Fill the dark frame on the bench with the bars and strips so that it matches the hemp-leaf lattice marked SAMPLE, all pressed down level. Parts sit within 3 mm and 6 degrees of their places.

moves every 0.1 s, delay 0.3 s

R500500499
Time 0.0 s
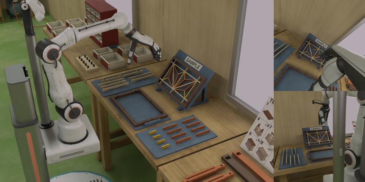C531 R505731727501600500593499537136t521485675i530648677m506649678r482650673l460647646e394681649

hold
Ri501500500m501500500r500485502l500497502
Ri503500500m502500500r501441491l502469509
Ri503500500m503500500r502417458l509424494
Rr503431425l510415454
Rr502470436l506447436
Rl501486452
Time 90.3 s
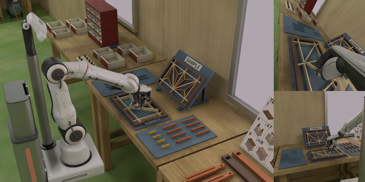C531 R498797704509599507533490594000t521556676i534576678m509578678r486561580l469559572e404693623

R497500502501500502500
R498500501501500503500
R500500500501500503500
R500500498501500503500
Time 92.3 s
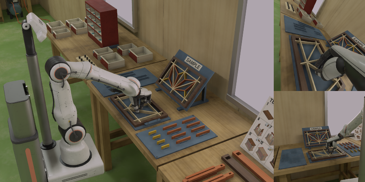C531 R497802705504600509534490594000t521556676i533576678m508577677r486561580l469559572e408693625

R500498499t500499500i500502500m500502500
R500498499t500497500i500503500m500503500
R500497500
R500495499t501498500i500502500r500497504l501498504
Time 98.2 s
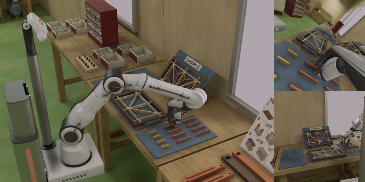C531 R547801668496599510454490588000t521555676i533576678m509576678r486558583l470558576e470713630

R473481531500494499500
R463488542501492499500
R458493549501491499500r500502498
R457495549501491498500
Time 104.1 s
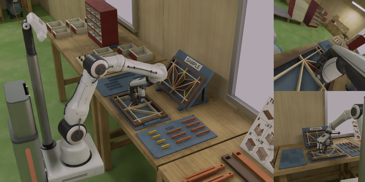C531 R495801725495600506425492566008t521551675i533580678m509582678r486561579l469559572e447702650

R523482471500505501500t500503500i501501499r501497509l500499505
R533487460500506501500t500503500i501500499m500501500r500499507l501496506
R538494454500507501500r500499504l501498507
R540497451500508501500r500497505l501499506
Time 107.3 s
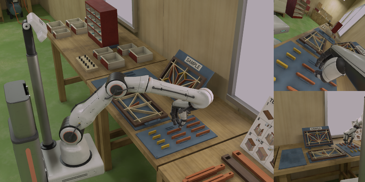C531 R552795658496599509453490588011t521550676i534583678m509583678r486557593l470555585e474716627

R499509500
R499505500
R499502500
R499501500
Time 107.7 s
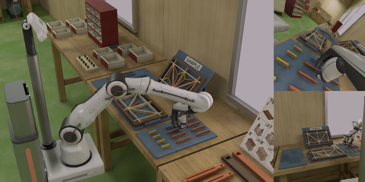C531 R552800658496599510455490589011t521550676i534583678m509583678r486557593l470555585e474717626

hold
hold
hold
Rt500504500i500496500m500495500
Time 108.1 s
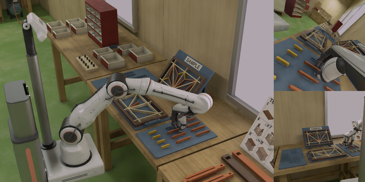C531 R552802658496599510455490588011t521550676i534583678m509583678r486557593l470555585e475717626

hold
Rt500504500i500496500m500494500
Rt500504500i500495500m500494500
Rt500499500m500500499
hold
Rt501512496i499496498m499493497r499500499l500500498
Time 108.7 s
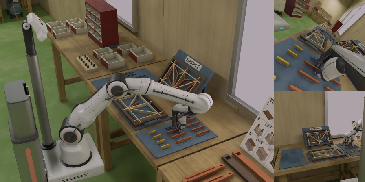C531 R552801658496599510455490588004t521553677i534579678m509578678r486557593l470555585e475717626

Rt503525491i498492496m499487495r500500496l500500496
Rt504533487i497487494m498484493l501500496
Rr500500496l501501496
Rt503530488r500500496l501501496
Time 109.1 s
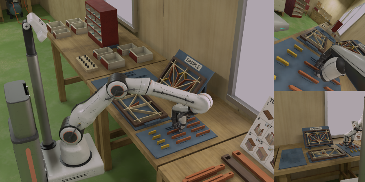C531 R552801658496599510455490588003t521552677i534576678m509577677r486557593l470555584e475717626

Rr500500496
R499498500t504530488r500501496l500501497
R499497500r499501496l500501497
R499492499
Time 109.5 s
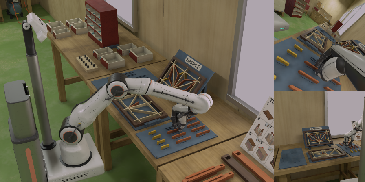C531 R552801658496599510455490588000t521555676i534576677m508576678r486557588l470556580e475717626

R499486499m500484492r499501497l500501497
R495480505500504500500
R488478515500511499500
R480480525500518499500t503530488r500502498l500501499
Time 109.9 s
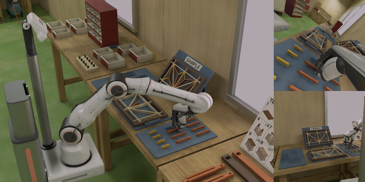C531 R552800658496599510455490588000t521555676i534576677m508576678r486557583l470557575e474717626

R474487532501524499500
R470492537501529498500
R468494540501531498500r500502499
R467495541501531497500
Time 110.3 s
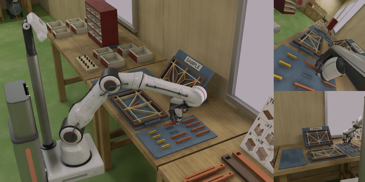C531 R549793662498599510465490593000t521555676i534576677m510576678r486558581l469558573e464708628

R468497540500531497500
R469497539500530497500
R472498535501526497500
R476498530501523498500
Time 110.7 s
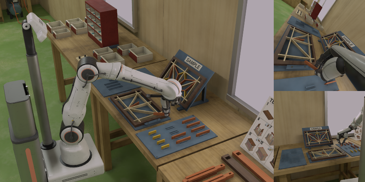C531 R535790681504599510513490599000t521555676i534576677m510576678r486561579l469559572e437696630

R480499525500519498500
R483499521500515498500
R486499518500513498500
R488498516500512499500
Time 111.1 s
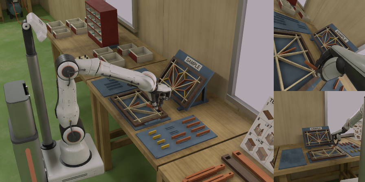C531 R524790696509599506551490585000t521555676i534576677m510576678r486561579l469559572e415693629

R489499514501510499500
R491499512501509499500
R491500512500508500500
R491499512500508500500
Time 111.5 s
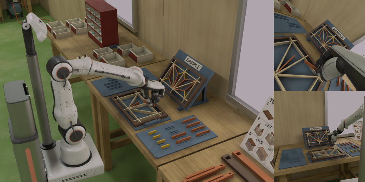C531 R518790704511599504568490573000t521555676i534576677m510576678r486561579l469559572e409693625

R491500512500509499500
R491500512500509499500
R489500515499511500500
R487500517499513500500m498483491
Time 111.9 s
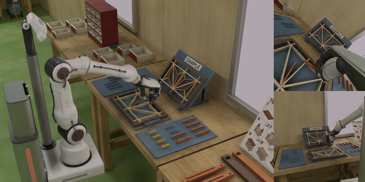C531 R514790709512599502577489563000t521555676i534576677m510576678r486561579l469559572e408693624

R485501521499516500500
R482502525499519500500
R482502527499520499500
R482503525499519499500
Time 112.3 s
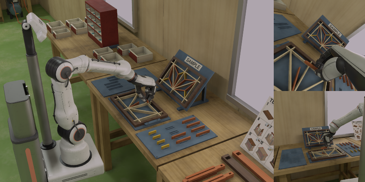C531 R509790716513599500586489549000t522555676i534576677m510576678r486561579l469559572e410693624

R485505520499515500500
R489506514499511501500
R494505507500507501500
R497504503
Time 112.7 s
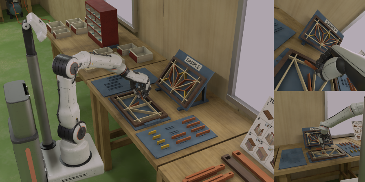C531 R502791725513599496596489526000t522555676i534576677m511575678r486561579l469559572e416693633

R499502501
R500501500500500501500
hold
Ri496488495m496483490
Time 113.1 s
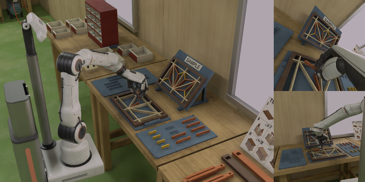C531 R498793731512599494599489511000t522555676i534576677m511575678r486561579l469559572e419694640

hold
hold
hold
hold
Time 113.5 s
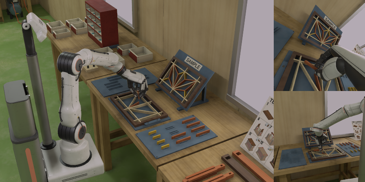C531 R498794731511599494599489511000t522555676i534576677m511575678r486561579l469559572e419694640

hold
R500499498
hold
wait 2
R502504498499497502500
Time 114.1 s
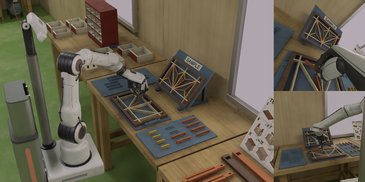C531 R498794731511599494599490511000t521555676i533577678m507575677r486561579l469559572e419694640

R502508498499494504500
R501507499498495504500
R500503501
R500502503
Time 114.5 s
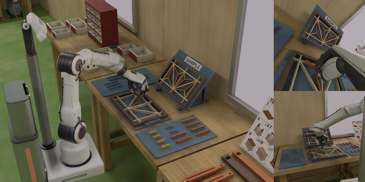C531 R499795731509599493599492514000t521555676i533577678m507575677r486561579l469559572e419694640

R499501504501500500500t503529488
R499500504502500500500
R499501504503500500500
R500503501504500500500
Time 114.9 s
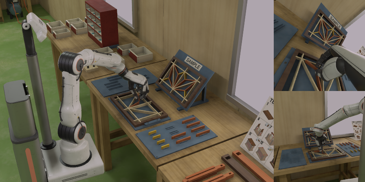C531 R498797732507599491598494517000t521555676i533577678m507575677r486561579l469559572e420694642

R500505497505500500500
R500506496506501501500
R500505496505501501500
R500505498
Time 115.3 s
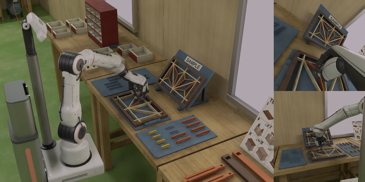C531 R498798734507600496598494517000t521555676i533577678m507575677r486561579l469559572e420694642

R499504499
Rt502529489
R500500499
hold
